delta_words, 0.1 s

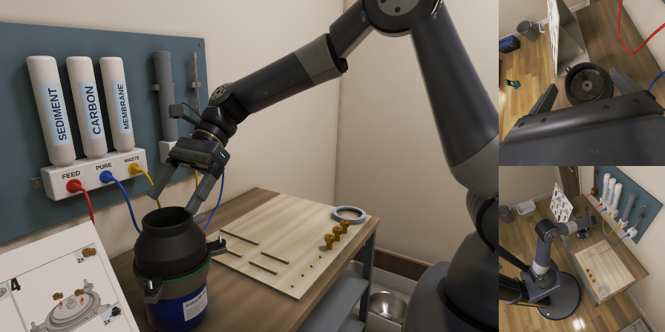R -147 214 512, -47 68 -56, -76 1 65, 102. Base. Camera 457, -1 29 96, 100 4 0

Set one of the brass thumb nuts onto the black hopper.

R right 13 up 12 away 15 tipaway 0 open 1 B500500500
